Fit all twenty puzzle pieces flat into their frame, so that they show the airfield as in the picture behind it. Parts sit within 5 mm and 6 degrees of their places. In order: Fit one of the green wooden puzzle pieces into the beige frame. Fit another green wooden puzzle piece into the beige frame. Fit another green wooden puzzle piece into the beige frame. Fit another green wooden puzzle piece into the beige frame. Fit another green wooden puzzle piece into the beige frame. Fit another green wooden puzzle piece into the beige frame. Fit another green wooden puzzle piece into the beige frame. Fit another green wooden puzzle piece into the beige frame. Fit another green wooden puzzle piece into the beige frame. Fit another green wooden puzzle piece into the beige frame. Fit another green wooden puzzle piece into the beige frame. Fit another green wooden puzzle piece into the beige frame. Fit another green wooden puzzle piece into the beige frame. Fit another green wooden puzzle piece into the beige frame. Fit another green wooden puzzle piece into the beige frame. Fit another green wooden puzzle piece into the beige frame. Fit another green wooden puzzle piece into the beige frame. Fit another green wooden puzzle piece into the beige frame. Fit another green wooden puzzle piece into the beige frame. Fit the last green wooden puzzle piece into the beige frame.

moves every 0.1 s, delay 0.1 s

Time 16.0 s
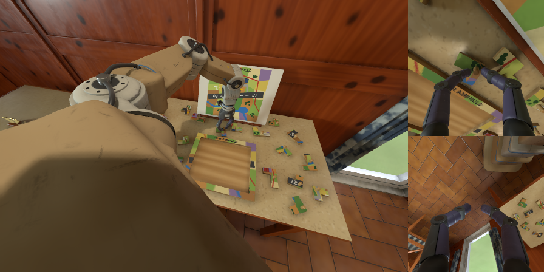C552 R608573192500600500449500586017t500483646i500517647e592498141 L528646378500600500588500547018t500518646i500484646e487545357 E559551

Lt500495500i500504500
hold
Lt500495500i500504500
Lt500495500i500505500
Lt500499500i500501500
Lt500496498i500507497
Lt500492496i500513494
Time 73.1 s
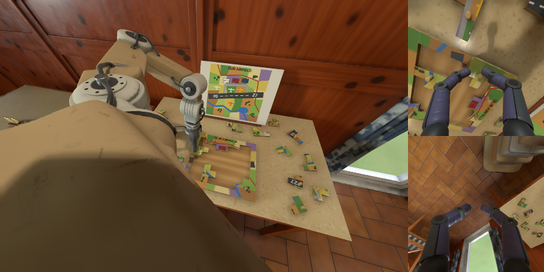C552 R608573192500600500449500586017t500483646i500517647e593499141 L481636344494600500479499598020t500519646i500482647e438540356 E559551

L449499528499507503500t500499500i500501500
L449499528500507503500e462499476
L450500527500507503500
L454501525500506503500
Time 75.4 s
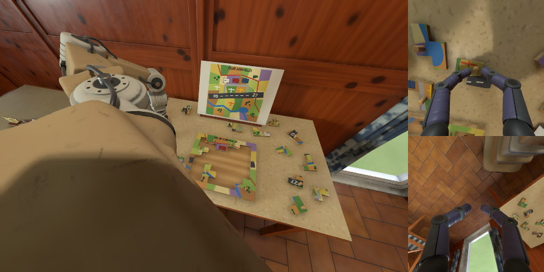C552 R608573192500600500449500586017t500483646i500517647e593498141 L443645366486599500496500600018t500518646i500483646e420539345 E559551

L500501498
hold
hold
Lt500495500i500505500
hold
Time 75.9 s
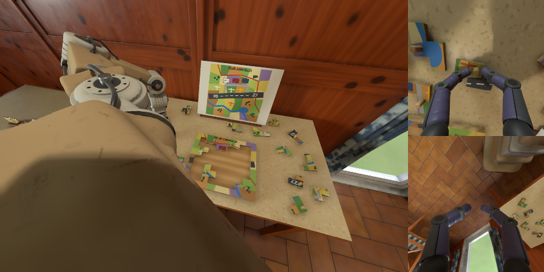C552 R608573192500600500449500586017t500483646i500517647e593498141 L443646366486599500497500600018t500518646i500483646e420539346 E559551

Lt500494500
Lt500494500i500505500
Lt500498499i500503499
Lt500495497i500509496
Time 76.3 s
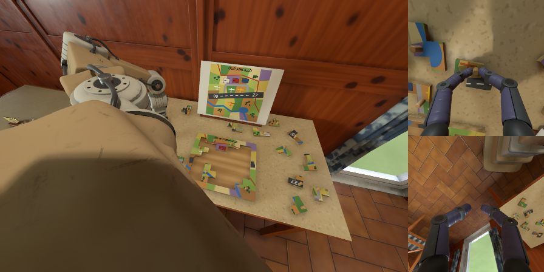C552 R608573192500600500449500586017t500483646i500517647e593498141 L443646366486599500497500600009t500512647i500487647e420539346 E559551

L500499499t500491495i500515493
Lt500489495i500516493
L500497499
L500486499
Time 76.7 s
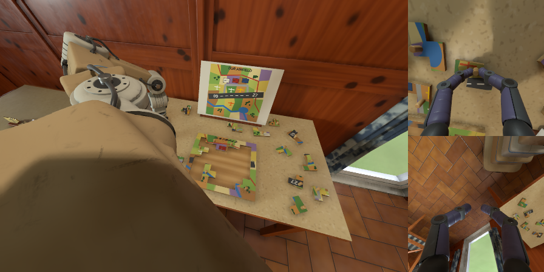C552 R608573192500600500449500586017t500483646i500517647e593498141 L443646366486599500497500600007t500512646i500488646e420539346 E559551

L501476498500499500500
L506473494500495500500
L514475489500490500500
L528481480500482500500
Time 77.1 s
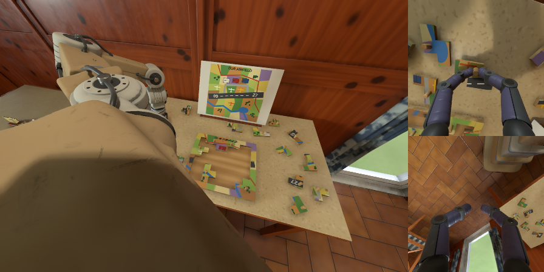C552 R608573192500600500449500586017t500483646i500517647e593498141 L446637364486599499491500600007t500512646i500489646e417538343 E559551

L542488472499474500500
L549493467499469500500
L549496466499468500500
L549497465499467500500
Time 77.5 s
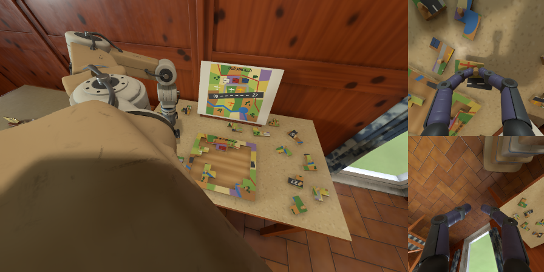C552 R608573192500600500449500586017t500483646i500517647e593498141 L466632350488599493449500586007t500512646i500489646e428539352 E559551

L550498464500467500500
L550499464500467500500
L550499464499467499500
L550499465499467499500e552504511
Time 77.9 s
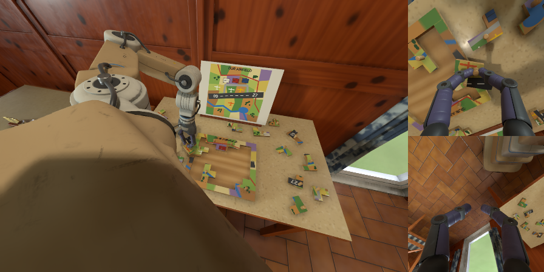C552 R608573192500600500449500586017t500483646i500517647e593498141 L485632337492599489417499556007t500512646i500489646e449541360 E559551

L548500466499468499500e553502507
L544501468500470499500e550505503
L537502473500475500500
L526506480499482499500
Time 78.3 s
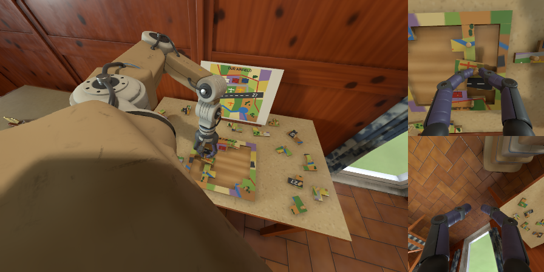C552 R608573192500600500449500586017t500483646i500517647e592498141 L505633323497599487401499514007t500512646i500489646e470544361 E559551

L516511488499489499500
L506514495500494499500
L501514499
L499508499
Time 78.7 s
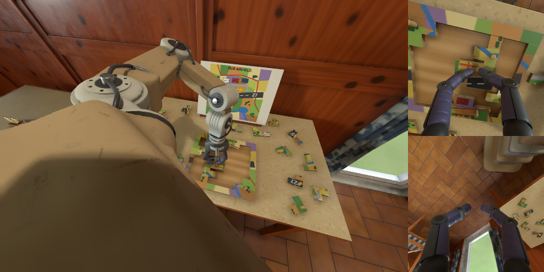C552 R608573192500600500449500586017t500483646i500517647e592498141 L511638319500599486400500499007t500512646i500489646e475548360 E559551

hold
hold
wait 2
L499499500
L498499500
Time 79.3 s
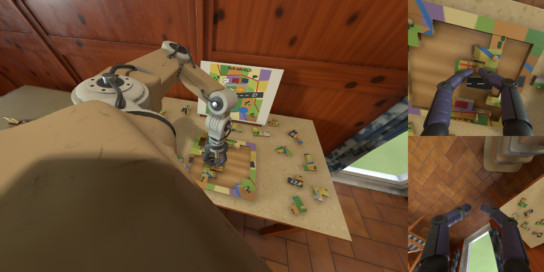C552 R608573192500600500449500586017t500483646i500517647e592498141 L512640319500599486400500499007t500512646i500489646e475548360 E559551

hold
hold
hold
L499500499501502500500
L499502499502504500500
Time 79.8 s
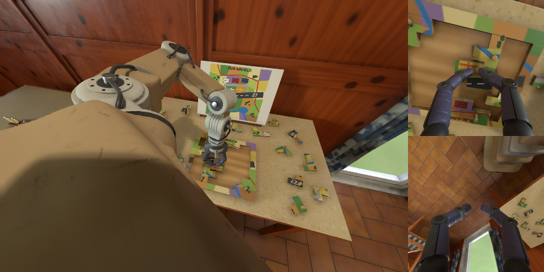C552 R608573192500600500449500586017t500483646i500517647e592498141 L511640319500599486400500500007t500512646i500489646e475548360 E559551

L499505499
L499507499
L498505499
L498503498
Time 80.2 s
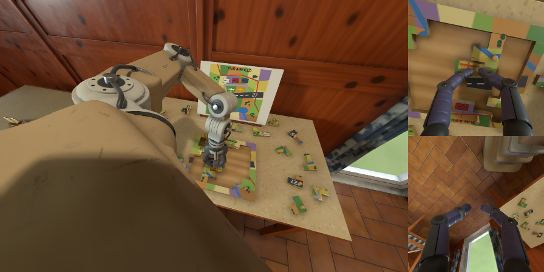C552 R608573192500600500449500586017t500483646i500517647e592498141 L511643319499599488400500503007t500512646i500489646e476550360 E559551

L498502498500500500500
L499501499
hold
hold
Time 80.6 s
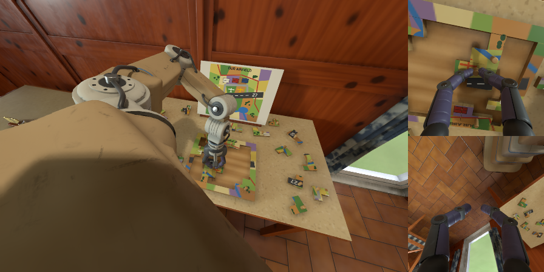C552 R608573192500600500449500586017t500483646i500517647e592498141 L511644318499599488400500503007t500512646i500489646e476551359 E559551

Lt500492497i500512495
Lt500497499i500504499
Lt500501500i500499500
Lt500503500i500497500
Lt500504500i500497500
hold
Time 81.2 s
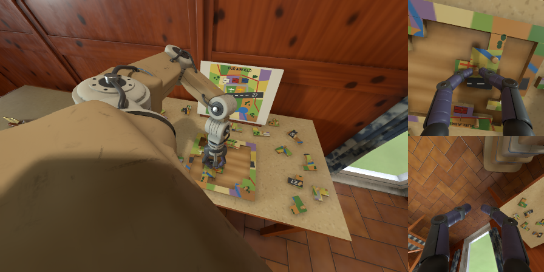C552 R608573192500600500449500586017t500483646i500517647e592498141 L511644318499599488400500503012t500514646i500486646e476551359 E559551

Li500498500
Lt500501500
Lt500501500
Li500499500
L499497499
L499487500
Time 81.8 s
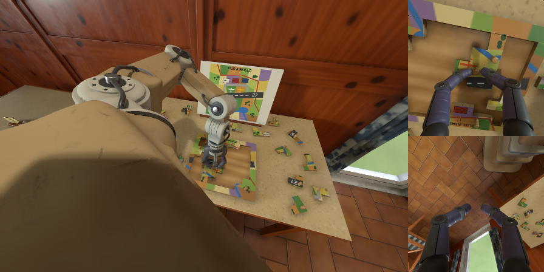C552 R608573192500600500449500586017t500483646i500517647e592498141 L511644318499599488400500503017t500517646i500484646e476551359 E559551

L499477501
L494476504500498500500
L486481510500495500500
L473487519500490500500
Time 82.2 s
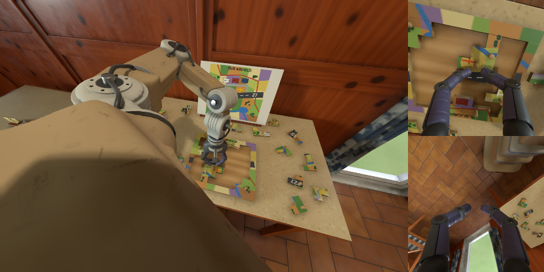C552 R608573192500600500449500586017t500483646i500517647e592498141 L509636320500599488400500501017t500517646i500483646e470545361 E559551

L461492525500485500500
L453496525500483500500
L447498522500482500500
L446499515499483500500
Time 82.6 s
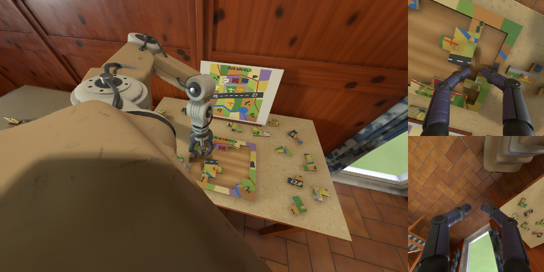C552 R608573192500600500449500586017t500483646i500517647e593498141 L492633330503599488402501479017t500517646i500483646e442541358 E559551

L446500509499483500500
L449502503500484501500e445489468
L457504499500486500500e457493470
L471510497499490500500
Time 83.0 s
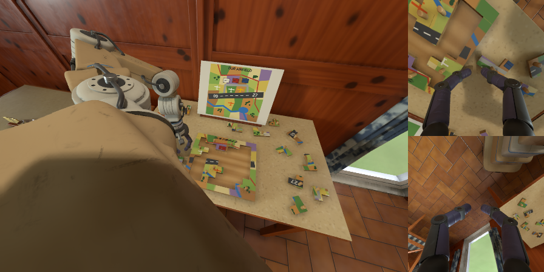C552 R608573192500600500449500586017t500483646i500517647e593498141 L468634334507599488412500453017t500517646i500483646e418537344 E559551

L481515497500494500500
L490511498
L497502499
hold
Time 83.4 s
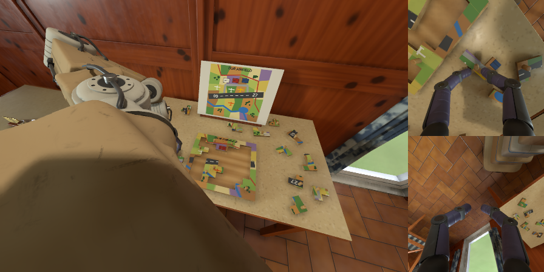C552 R608573192500600500449500586017t500483646i500517647e593498142 L463639333507599488414500449017t500517646i500483646e415536341 E559551

hold
hold
hold
L500506499
L500512498
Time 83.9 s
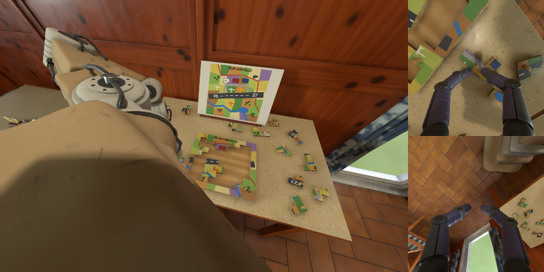C552 R608573192500600500449500586017t500483646i500517647e593498142 L463640333507599488414500449017t500517646i500483646e416536342 E559551

L500513498
L500510499500500500500
L499507500
L499504499
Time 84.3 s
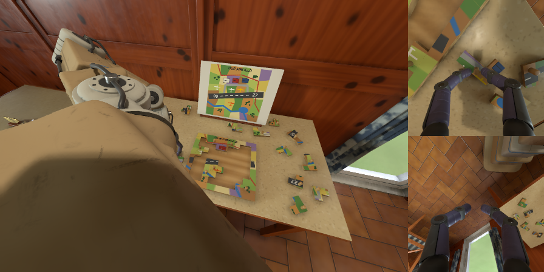C552 R608573192500600500449500586017t500483646i500517647e593498141 L463645333507599488414500448017t500517646i500483646e419538345 E559551

L499501499
hold
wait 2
Lt500495500i500505500
hold
